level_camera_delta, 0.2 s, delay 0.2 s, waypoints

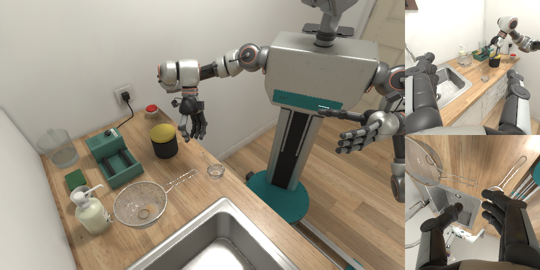R -69 581 614, -1 88 -48, 58 40 71, 34, tips 0 -27 145, 23 25 147, 0 25 147, -23 25 147. L 331 421 464, -100 7 7, 8 13 99, 126, tips 0 76 145, 23 -74 147, 0 -74 147, -23 -74 147. Base. Camera 769, -3 68 73, 100 5 0

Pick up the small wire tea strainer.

R520542521517523482499t500500500i500500500m500500500 L500500500 B500501500
